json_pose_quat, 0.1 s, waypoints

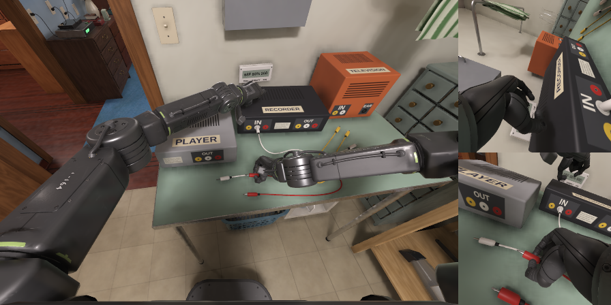R 450 -86 22, -5 39 -92, 100 -2 -7, 2, tips 15 28 90, 15 48 92, 6 37 55, -8 34 49, -18 33 45. L 719 -98 133, 61 -17 -78, -36 81 -46, 13, tips 15 -22 91, 14 -57 91, 5 -36 63, -8 -34 56, -18 -33 50. Base. Head 0 50. Camera 129 -1 529, 64 0 -77, 0 -100 0
{"right": {"position": [0.450, -0.086, 0.022], "rotation": [0.164, -0.706, -0.679, -0.119], "gripper": 0.002, "thumb": [0.015, 0.028, 0.090], "index": [0.015, 0.048, 0.092], "middle": [0.006, 0.037, 0.055], "ring": [-0.008, 0.034, 0.049], "little": [-0.018, 0.033, 0.045]}, "left": {"position": [0.719, -0.098, 0.133], "rotation": [0.287, -0.252, 0.908, -0.173], "gripper": 0.013, "thumb": [0.015, -0.022, 0.091], "index": [0.014, -0.057, 0.091], "middle": [0.005, -0.036, 0.063], "ring": [-0.008, -0.034, 0.056], "little": [-0.018, -0.033, 0.050]}, "base": [0.000, 0.000, 0.000], "head": [-0.002, 0.873]}

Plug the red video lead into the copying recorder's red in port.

{"right": {"position": [0.476, -0.096, 0.032], "rotation": [0.191, -0.732, -0.642, -0.124], "gripper": 0.001, "thumb": [0.016, 0.036, 0.086], "index": [0.017, 0.040, 0.088], "middle": [0.006, 0.037, 0.053], "little": [-0.018, 0.034, 0.043]}, "left": {"position": [0.718, -0.098, 0.130], "rotation": [0.286, -0.245, 0.911, -0.170], "thumb": [0.015, -0.021, 0.090], "index": [0.014, -0.057, 0.092], "middle": [0.005, -0.037, 0.063], "ring": [-0.009, -0.034, 0.056]}, "head": [0.000, 0.872]}
